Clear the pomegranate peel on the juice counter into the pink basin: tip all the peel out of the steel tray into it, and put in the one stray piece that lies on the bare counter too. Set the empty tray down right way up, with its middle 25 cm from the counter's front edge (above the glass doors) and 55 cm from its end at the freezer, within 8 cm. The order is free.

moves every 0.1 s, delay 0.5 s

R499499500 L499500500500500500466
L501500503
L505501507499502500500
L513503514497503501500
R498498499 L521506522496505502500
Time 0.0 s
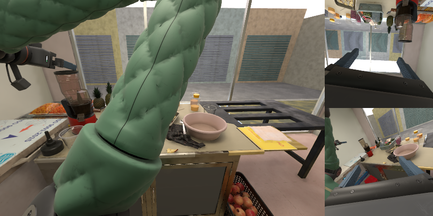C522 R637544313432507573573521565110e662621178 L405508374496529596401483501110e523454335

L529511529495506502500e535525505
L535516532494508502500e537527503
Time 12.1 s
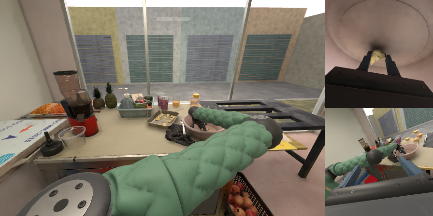C523 R636544312432507573573521565110e661621177 L582644477546585526450501587040e582561344

hold
L498492500501501502500
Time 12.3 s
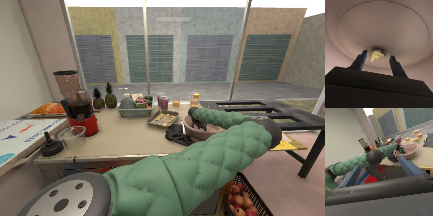C523 R636544312432507573573521565110e661621177 L582644477546585526450501587064e582561344

L497484500501502504500
L493473500501505507500
Re499502505 L488466500501507509500e499492502
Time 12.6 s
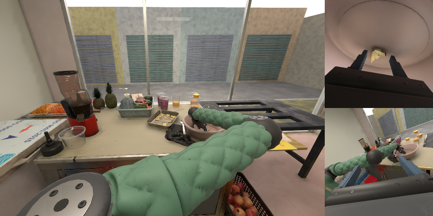C523 R636544312432507573573521565110e661621177 L582644477546585526450501587064e582562344

L479459501502508511500
L470456502502509513480
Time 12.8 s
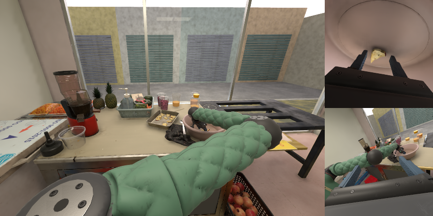C523 R636544312432507573573521565110e661621177 L582644477546585526450500587064e582562344

L460459503502510514500
L455465504502510514500
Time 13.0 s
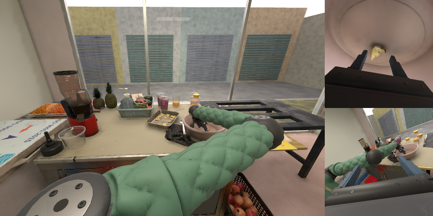C523 R636544312432507573573521565110e661621177 L581638477542587525453497588064e582560343

L448471504502510514500
L446477505502510514500
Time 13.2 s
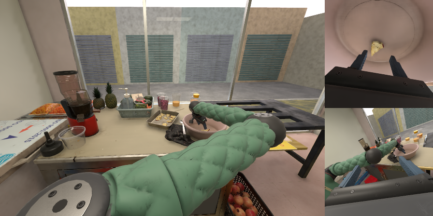C523 R636544312432507573573521565110e661621177 L579633477539589525457494590064e582558343

L444483506502510514500
L442487506502510515500e490508517
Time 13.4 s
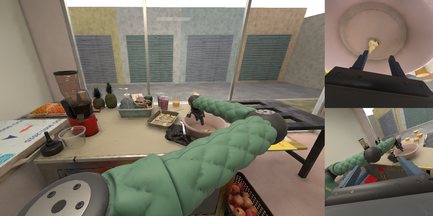C523 R636544312432507573573521565110e661621177 L570622478530593523466487593044e582554343

L442492506502510514500e490510516
L442494506502510514500e490515516
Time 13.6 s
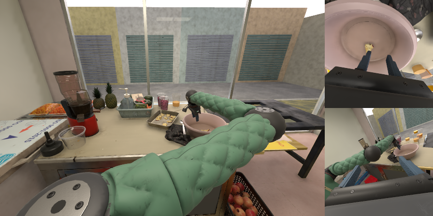C523 R636544312432507573573521565110e661621177 L563617479524594523473483595044e582554344

L441500506502510514500e489523518
L440504508502510515500e489525517
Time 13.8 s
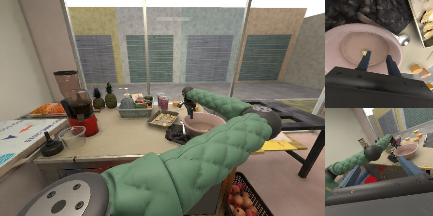C523 R636544312432507573573521565110e661621177 L551612480516596523482480596044e580554346

L442511508502510515500e488528517
L445514508502510514500e488532515
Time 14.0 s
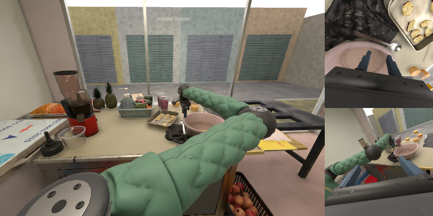C523 R636544312432507573573521565110e661621177 L539610481507597524491477597044e579554348

L447521509503510514500e487536515
L452527509503509514500e487539513
